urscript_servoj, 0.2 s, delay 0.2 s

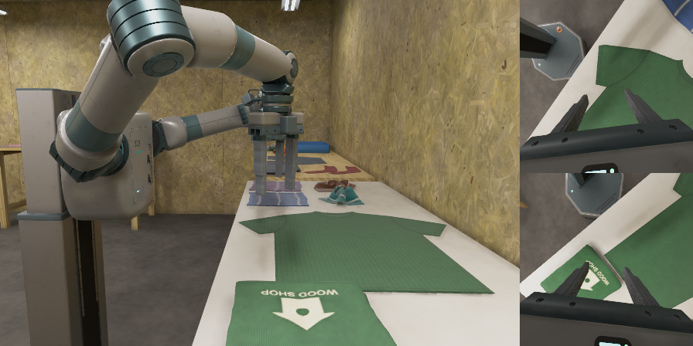R joints 131 46 -115 115 -62 85 -72, 507 -243 1041, -1 0 -100, 72 69 0, 81. L joints 104 41 -84 120 107 -98 37, 494 175 997, 0 0 -100, 69 72 0, 87. Torso joints 601. Base. Camera 485 -1073 1206, -2 99 -16, 100 2 0
servoj([2.2904, 0.8014, -1.9998, 2.0110, -1.0834, 1.4823, -1.2553]) # right
rq_move(94) # right
servoj([1.8138, 0.7234, -1.4636, 2.0936, 1.8602, -1.7033, 0.6388]) # left
rq_move(82) # left
set_torso([0.601])
set_base([0.000, 0.000, 0.0000])

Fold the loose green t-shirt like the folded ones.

servoj([2.2157, 0.7828, -2.0804, 2.0286, -1.1810, 1.3634, -0.9532]) # right
rq_move(122) # right
servoj([1.7368, 0.8357, -1.4753, 2.2252, 1.7906, -1.6695, 0.3440]) # left
rq_move(108) # left
set_base([0.000, 0.000, -0.0002])
